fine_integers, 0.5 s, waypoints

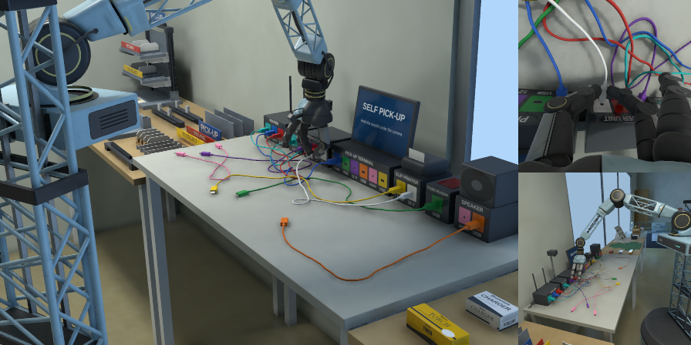R 827 -188 57, 12 12 -98, 33 93 16, 7, tips 0 -17 175, 30 99 175, 0 13 177, -30 99 175. Base. Camera -932 -1194 705, 78 53 -33, 55 -83 -4
82708,-18833,5703,5161,29887,2174,678,0,-1728,17506,3034,9893,17508,0,1280,17695,-3034,9887,17495,0,0,0

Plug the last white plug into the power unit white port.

83544,-19255,5718,5151,29868,2165,0,0,-189,16806,3034,9883,17513,0,-1012,16571,-3034,9930,17472,15,0,1
